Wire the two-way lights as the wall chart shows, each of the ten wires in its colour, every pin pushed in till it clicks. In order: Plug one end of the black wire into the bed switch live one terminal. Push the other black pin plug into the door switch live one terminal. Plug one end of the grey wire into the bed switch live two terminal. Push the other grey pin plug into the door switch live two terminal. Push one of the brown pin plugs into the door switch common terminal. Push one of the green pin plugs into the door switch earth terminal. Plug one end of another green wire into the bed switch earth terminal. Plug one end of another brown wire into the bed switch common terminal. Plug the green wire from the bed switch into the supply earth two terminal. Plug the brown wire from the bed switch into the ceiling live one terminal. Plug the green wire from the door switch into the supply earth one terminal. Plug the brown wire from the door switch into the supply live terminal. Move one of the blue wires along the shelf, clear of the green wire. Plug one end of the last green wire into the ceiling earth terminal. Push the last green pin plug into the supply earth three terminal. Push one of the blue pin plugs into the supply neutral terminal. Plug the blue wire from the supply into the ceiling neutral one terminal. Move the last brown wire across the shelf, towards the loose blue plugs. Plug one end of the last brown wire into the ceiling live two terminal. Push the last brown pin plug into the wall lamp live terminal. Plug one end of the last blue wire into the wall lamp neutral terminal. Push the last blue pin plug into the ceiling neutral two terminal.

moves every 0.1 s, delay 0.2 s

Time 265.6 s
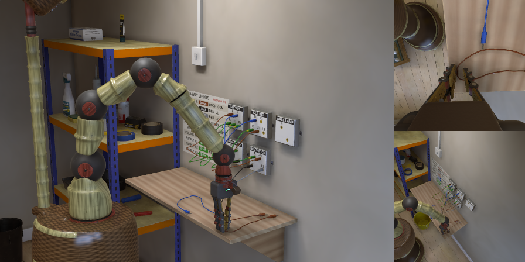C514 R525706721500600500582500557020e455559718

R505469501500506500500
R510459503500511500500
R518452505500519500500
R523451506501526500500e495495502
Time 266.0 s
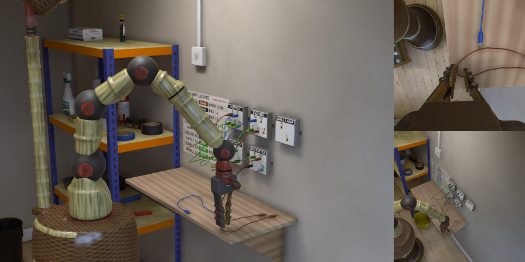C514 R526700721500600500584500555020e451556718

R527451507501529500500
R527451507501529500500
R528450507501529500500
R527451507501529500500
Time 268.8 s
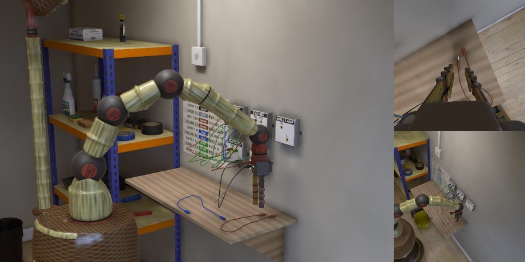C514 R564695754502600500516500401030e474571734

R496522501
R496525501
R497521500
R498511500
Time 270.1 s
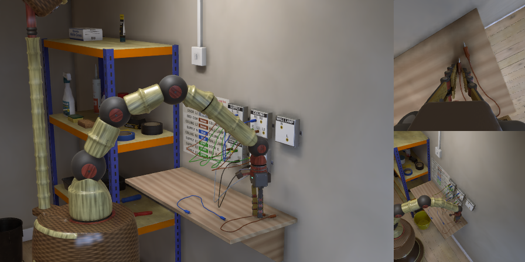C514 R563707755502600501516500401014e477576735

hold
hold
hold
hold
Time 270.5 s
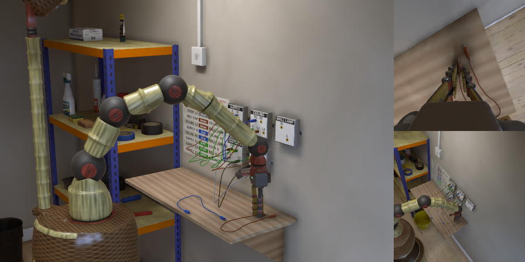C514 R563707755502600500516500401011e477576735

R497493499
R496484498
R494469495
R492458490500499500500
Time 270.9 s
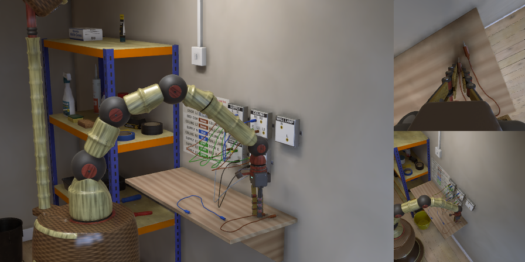C514 R562706755502600500516500401011e477576735

R492448489500496500500
R494442490500493500500
R495436491500491500500
R494433492500490500500
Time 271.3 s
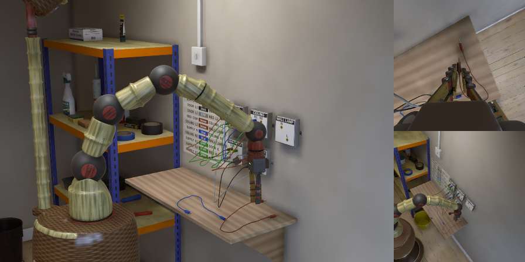C514 R560688751503600501520500402011e469567732

R495430496500490500500
R496430501500490501500
R497431506500490501500
R497433511499490500500
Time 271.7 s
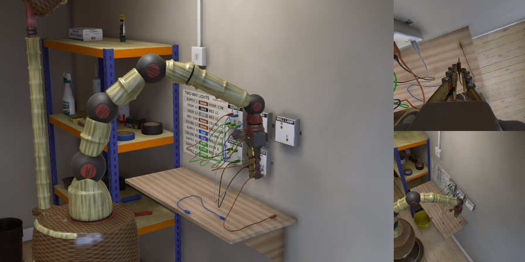C514 R558660749504600502534500406011e459556728

R497433517499490500500
R495436524500490500500
R492450537501490500500
R490467546501491500500
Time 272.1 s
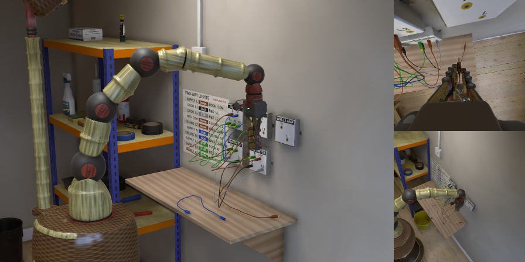C514 R558632754504600502548500412011e453551729

R497491546500493500500
R506510538500495500500
R510518524
R509514511501499500500
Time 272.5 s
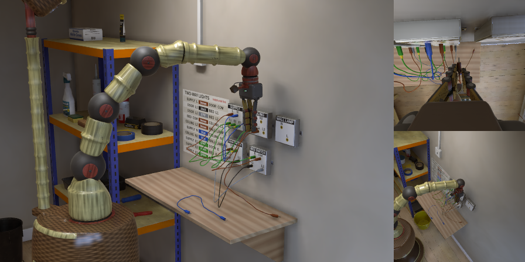C514 R556622772504600502558499418011e453550735

R503506503
hold
hold
hold
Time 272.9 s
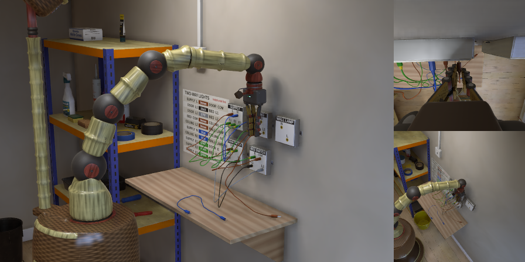C514 R559628777503600502559500419011e458554738

hold
hold
R499498499
R499498499
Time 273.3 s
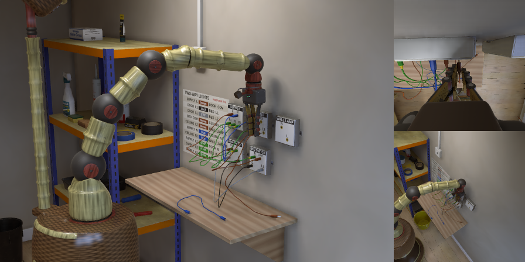C514 R559628777503600502559500419011e458554738

hold
hold
R500498501
R502498503
R502498504
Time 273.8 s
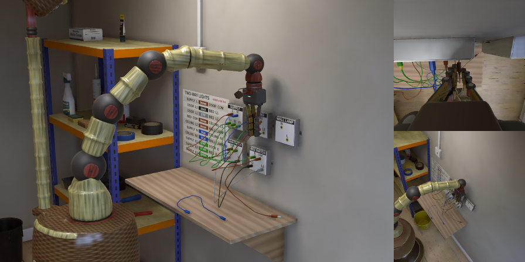C514 R560628777503600503559500419011e458554738

R502499503
R501498502
R501498501
R502498502
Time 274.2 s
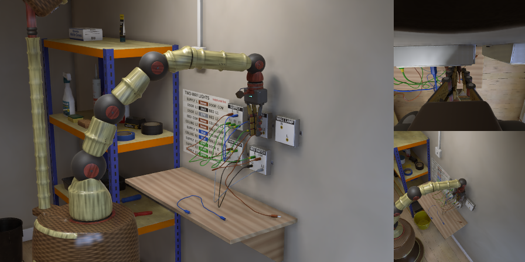C514 R561628779503600502559500419011e460556739

R503497502
R503497503
R504497504
R504497503
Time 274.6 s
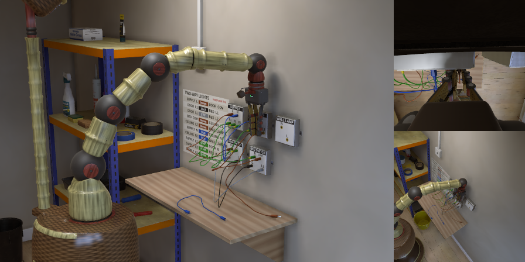C514 R562628779503600502559500419011e462557740

R505498504
R506498504
R507498505
R507498505
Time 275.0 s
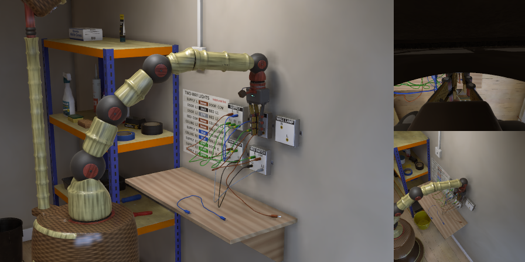C514 R563628780502600502559500419011e464558741

R506498505
hold
R506498504
R502498502
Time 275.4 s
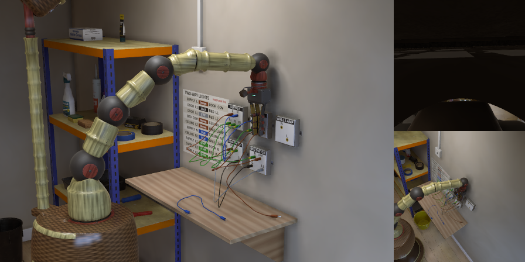C514 R564628780501600501559500419011e466560742

R499499499
R498499499
hold
hold
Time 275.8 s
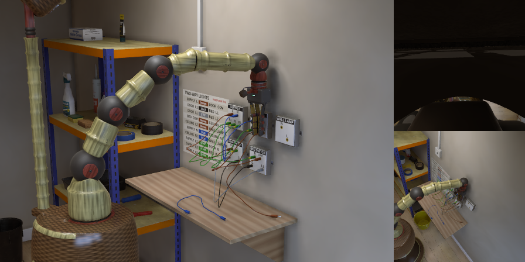C514 R564628780502600502559500419011e465559741

R498498499501500499511
hold
hold
hold
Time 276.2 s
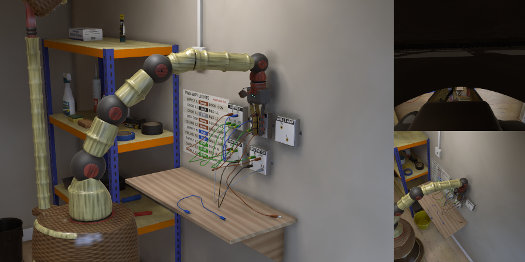C514 R564628780503600502559500419011e463558741

R498498500
hold
R495495498
R491490494
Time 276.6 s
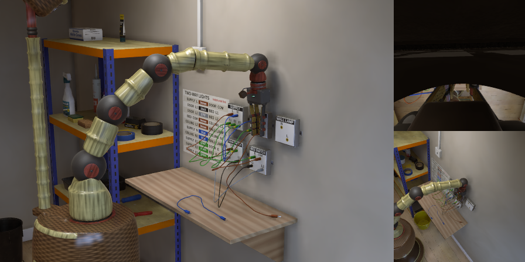C514 R564628780503600503559500419022e463558740

R482483488500503500500
R472477481500507500500
R470471479500510500500
R477467483500511500500
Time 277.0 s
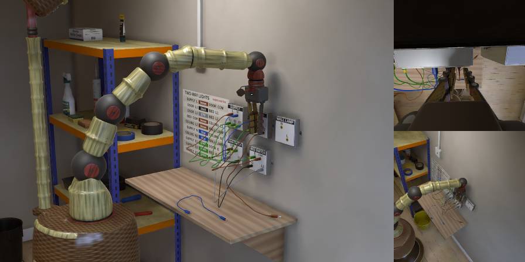C514 R561625778504600503558500418022e459555738

R492471483500511501508
R508480475499511502500
R518497465499512501500
R521515459500514501500
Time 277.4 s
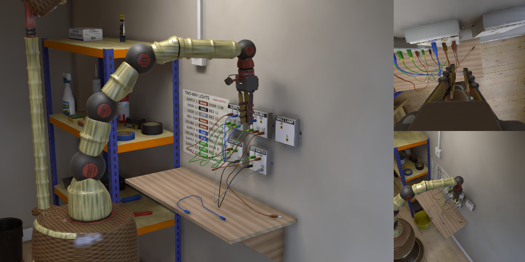C514 R552613770505600503545500411022e450548734

R519531458500516500500
R518543462500517500500
R513553471500517500500
R509561480499518500500
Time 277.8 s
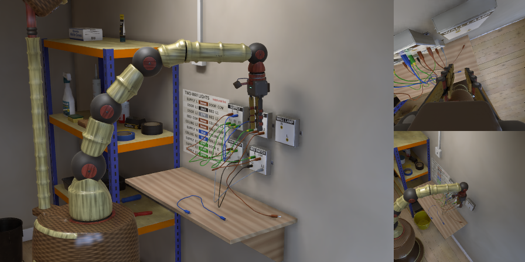C514 R561618754503600502526501403030e456551729

R505564489499518499500
R501566496500517499500
R498566500500515500500
R498567501500514500500
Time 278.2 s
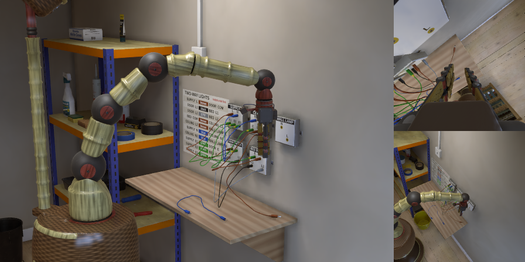C514 R566644744502600500499500400030e461556727

R499567501500510499500
R500567502
R506558508
R515546518
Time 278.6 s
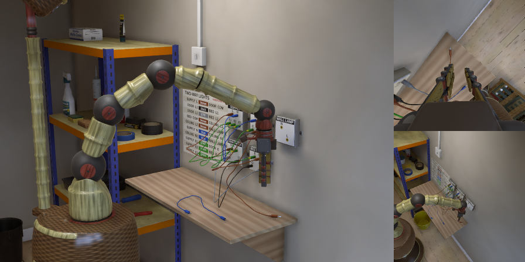C514 R566673744502600500479500402030e468563728

R520530522
R516517519
R509505512
R503498505
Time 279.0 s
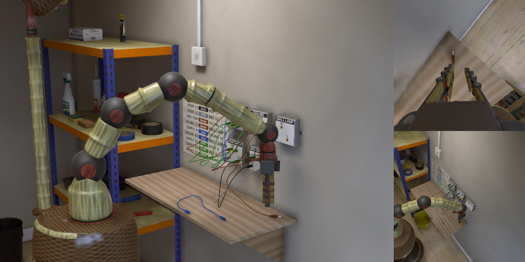C514 R572694750502600499479500402030e479575732

hold
hold
hold
R499506500500500500488
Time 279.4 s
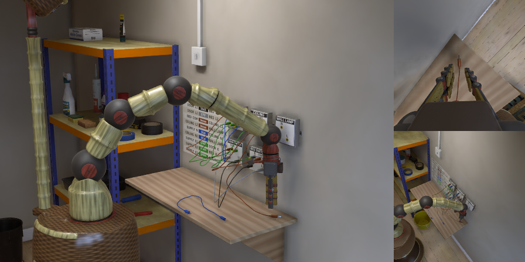C514 R575695753503600499479500402030e481577734

R499514500
R499522499
R500524500
R498520500
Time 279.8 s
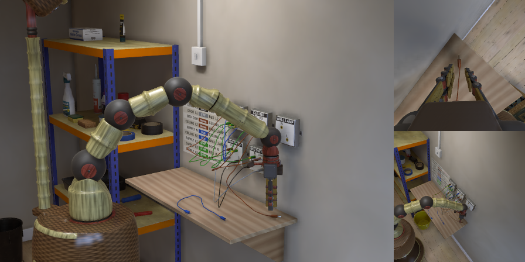C514 R575699753502600499479500402030e482579734

R498512500
hold
R498501499500501500483
hold
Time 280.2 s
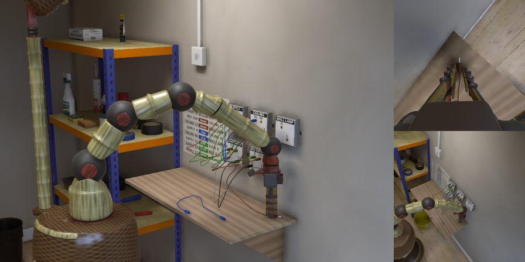C514 R575707753502600500479500402017e485583735

R498501499500500500500
hold
hold
hold
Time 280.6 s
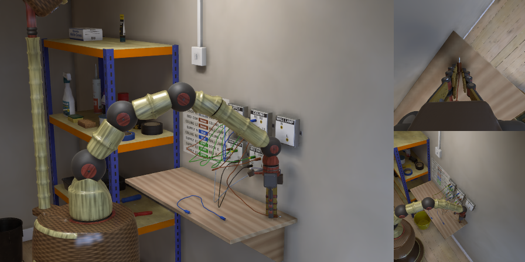C514 R575707754503600500478500402011e485583734

hold
hold
R496493499
R494484497
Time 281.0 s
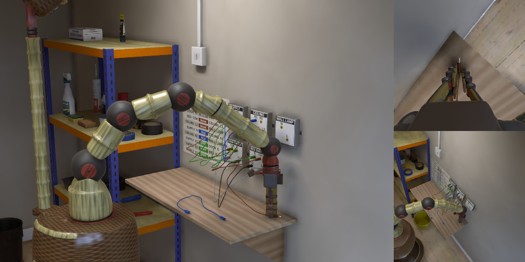C514 R575707753503600500479501402010e485583734

R486474489
R477468481
R476461479
R483452484
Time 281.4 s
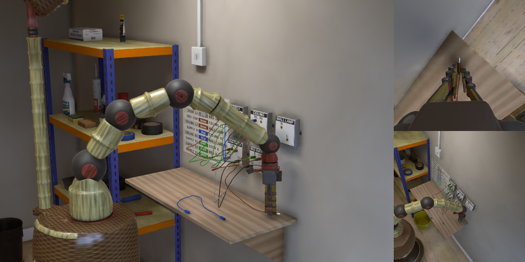C514 R573702752503600500478500402010e481578733

R491442492
R497434498499499501500
R500430500499492500500
R499431500499484500500
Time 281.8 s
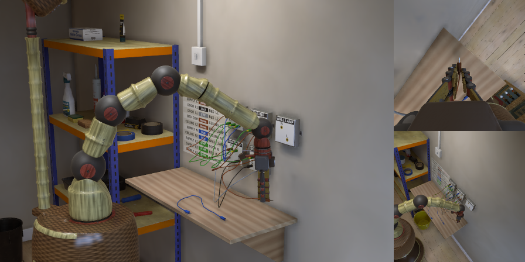C514 R565683745503600500479501402010e470566729

R498433499500477500500
R498436499500473500500
R500437500500471500500
R501439500499471500500
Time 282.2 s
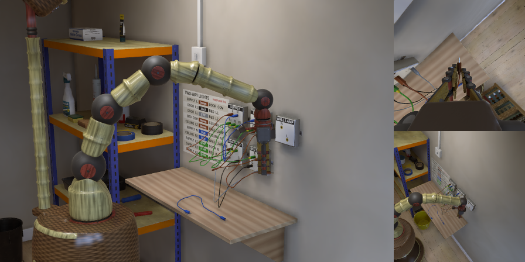C514 R565655745504600500499500400010e462557727

R508443500499471500500
R517451500500473500500
R525474505500479500500
R528498509500485500500
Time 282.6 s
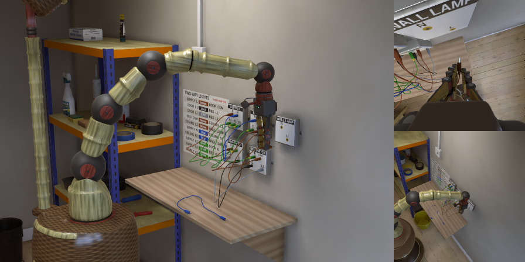C514 R567630745504600501541500409010e460554726

R522512511500492500500
R513513509
R503506504
R498500500
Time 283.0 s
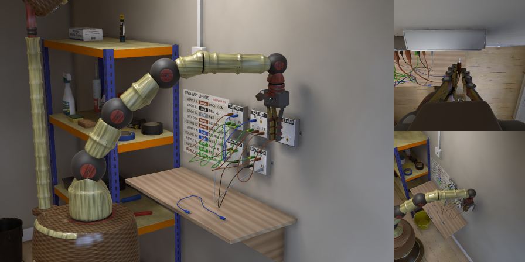C514 R578626748503600503561500420010e472561728

hold
hold
hold
hold
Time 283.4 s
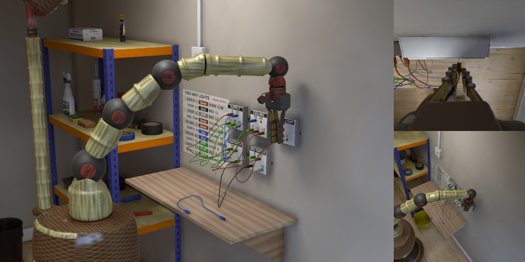C514 R579628749504600503561500420010e472562729

hold
hold
hold
hold
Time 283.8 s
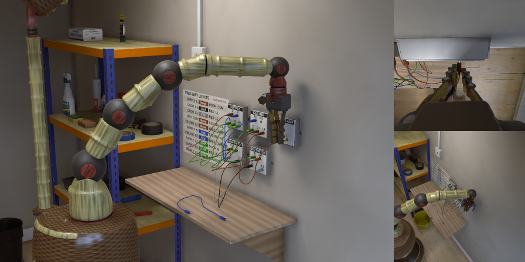C514 R580629749503600503561500420010e473562729

hold
R499498500
R501497502
R502497503
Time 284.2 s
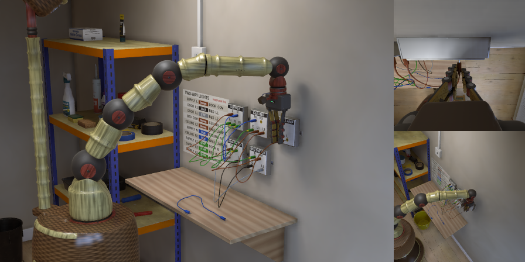C514 R579628749503600503561500420010e473562729

R503498503
R502498503
R501498502
R501498502
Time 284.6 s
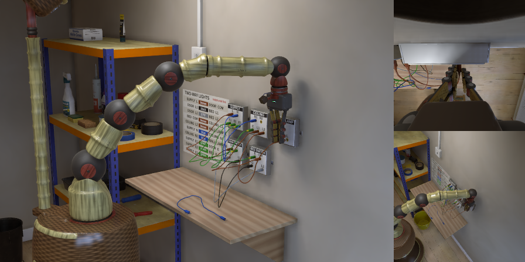C514 R581628750503600503561500420010e475564730

R502497502
R503497503
R504497503
R504498504
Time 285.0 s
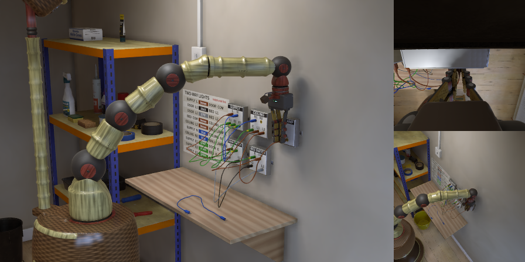C514 R582628751503600503561500420010e476565730

R504498504
R505498504
R506498505
R507498506
